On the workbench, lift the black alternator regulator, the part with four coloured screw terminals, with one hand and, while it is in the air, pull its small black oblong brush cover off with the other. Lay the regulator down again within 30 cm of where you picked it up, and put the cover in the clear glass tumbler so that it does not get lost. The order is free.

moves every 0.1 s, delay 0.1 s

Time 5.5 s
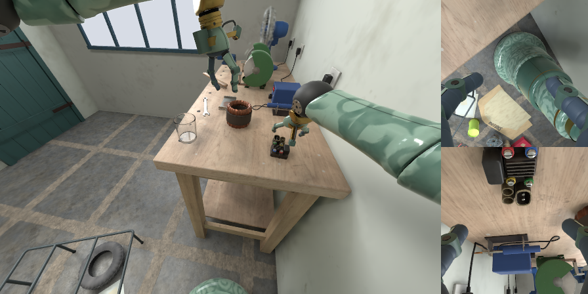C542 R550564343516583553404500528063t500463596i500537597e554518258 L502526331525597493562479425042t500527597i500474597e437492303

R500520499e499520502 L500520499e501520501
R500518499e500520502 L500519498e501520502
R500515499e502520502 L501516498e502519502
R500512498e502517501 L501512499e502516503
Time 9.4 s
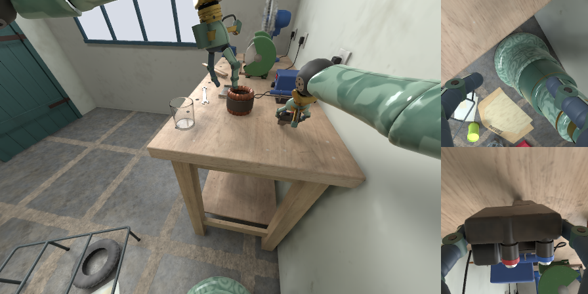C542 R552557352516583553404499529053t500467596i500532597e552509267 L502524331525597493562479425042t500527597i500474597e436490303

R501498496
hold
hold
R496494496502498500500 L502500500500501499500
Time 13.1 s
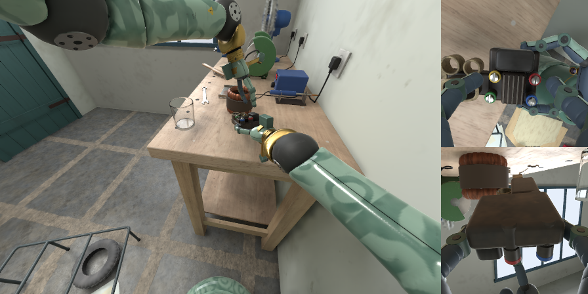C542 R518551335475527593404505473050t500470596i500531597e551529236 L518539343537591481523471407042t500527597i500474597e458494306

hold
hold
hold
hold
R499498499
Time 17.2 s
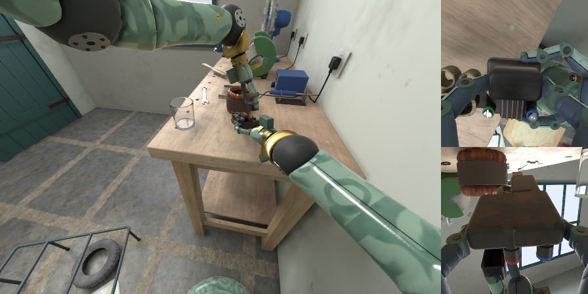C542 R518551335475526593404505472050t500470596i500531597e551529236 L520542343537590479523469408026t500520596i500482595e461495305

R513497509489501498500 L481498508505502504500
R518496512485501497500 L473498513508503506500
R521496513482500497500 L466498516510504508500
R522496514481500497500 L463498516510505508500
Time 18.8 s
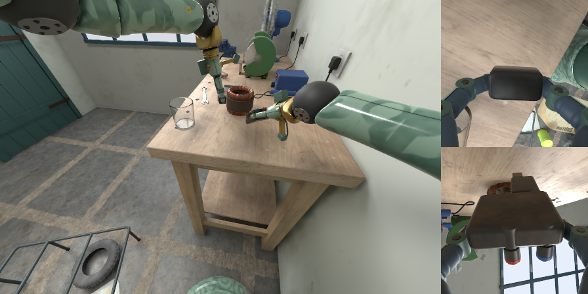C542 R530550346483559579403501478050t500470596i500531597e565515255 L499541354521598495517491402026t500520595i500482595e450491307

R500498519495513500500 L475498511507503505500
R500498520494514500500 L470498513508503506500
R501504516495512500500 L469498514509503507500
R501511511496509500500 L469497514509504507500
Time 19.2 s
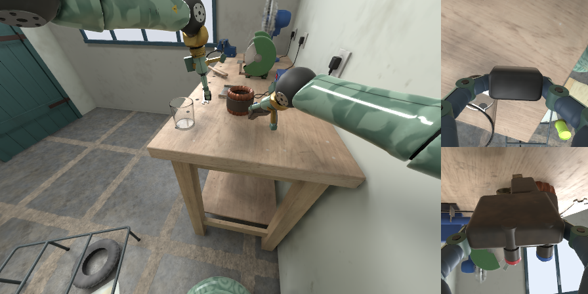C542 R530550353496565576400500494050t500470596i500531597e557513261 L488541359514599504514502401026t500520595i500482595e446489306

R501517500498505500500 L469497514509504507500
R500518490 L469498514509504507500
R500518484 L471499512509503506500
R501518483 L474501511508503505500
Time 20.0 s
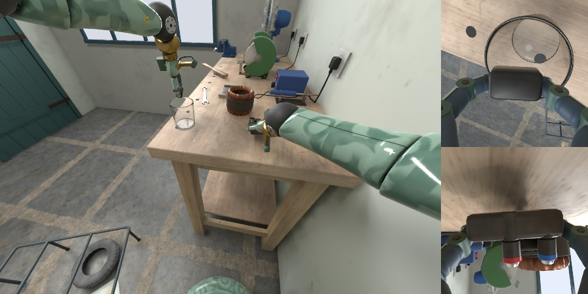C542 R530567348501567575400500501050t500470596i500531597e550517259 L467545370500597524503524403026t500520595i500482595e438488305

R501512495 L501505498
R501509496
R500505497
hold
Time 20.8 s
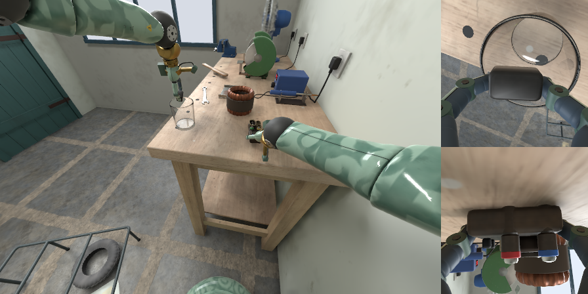C542 R530572346500566575400500501050t500470596i500531597e548518259 L467547370500597524503524403026t500520595i500482595e439489305

Rt500497500i500503500 L500509499t500468480i500540469
Rt500496500i500505500 L501508499t500487496i500521492
Rt500493500i500507500 L500507499t500501500i500499500
Ri500506500 L500504499t500504500i500498500
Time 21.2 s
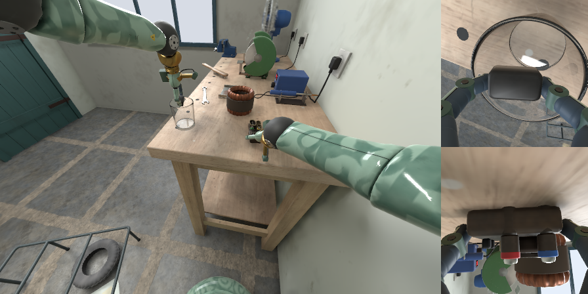C542 R530572346501567575400500501058t500465596i500535597e548518259 L467551371500597524503524403028t500520595i500481596e441491305

R500498498t500496500i500503500 Lt500504500i500497500
R501491497t500499500
R501481494t500501500
R500468489 Li500497500
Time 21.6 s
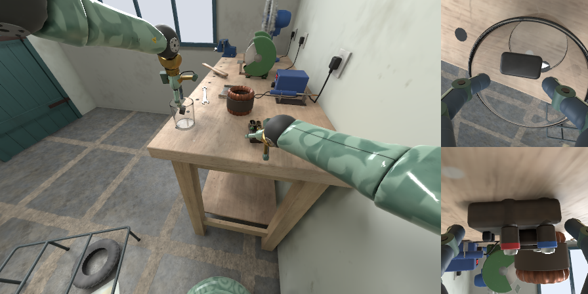C542 R530568346501567575400500501067t500461596i500539597e551518257 L467552371500597524503524403035t500524596i500478596e442491305

R500459484 L501497498
R501464484 L501492498t500501501
R501475488 L500484497i500498501
R500487493 L500472496
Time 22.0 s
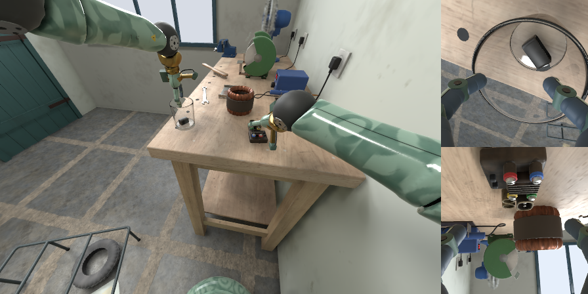C542 R530556341501567574400500501066t500461596i500539597e558519253 L467550371500597524503524403038t500525596i500476596e442491305

R500495497 L500464495
L500469495
L501478495
L501489497
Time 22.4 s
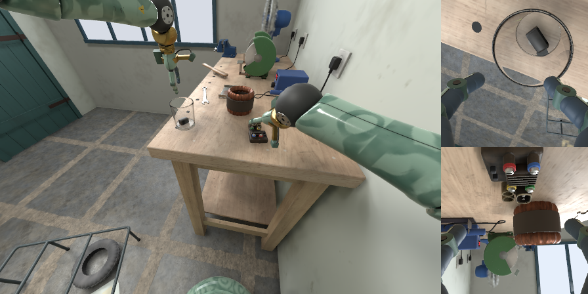C542 R530554340501567574400500501066t500461596i500539597e560519252 L467537369500597524503524403040t500525596i500475597e435485305

L501495498
hold
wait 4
R501500498
hold
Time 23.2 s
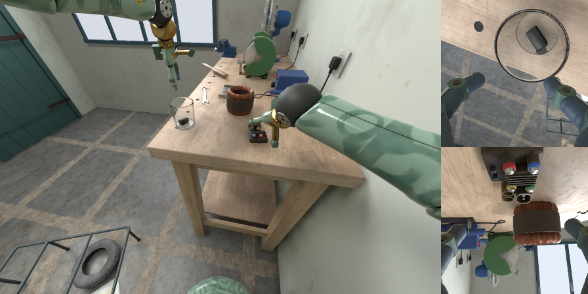C542 R530554340501567575400500501066t500461596i500539597e560519252 L467536369500597524503524403040t500525596i500475597e435484305

hold
hold
hold
hold
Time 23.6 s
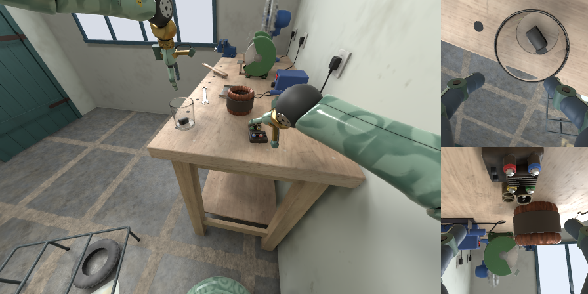C542 R530554340501567575400500501066t500461596i500539597e560519252 L467536369500597524503524403040t500525596i500475597e435484305

hold
hold
hold
hold
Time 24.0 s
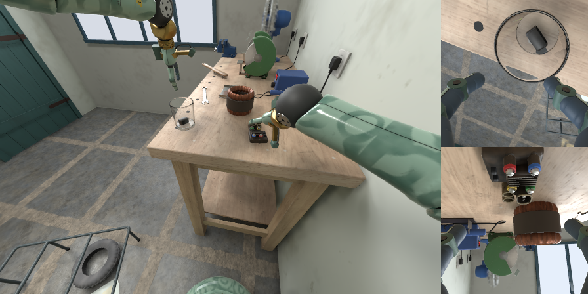C542 R530554340501567575400500501066t500461596i500539597e560519252 L467536369500597524503524403040t500525596i500475597e435484305

done
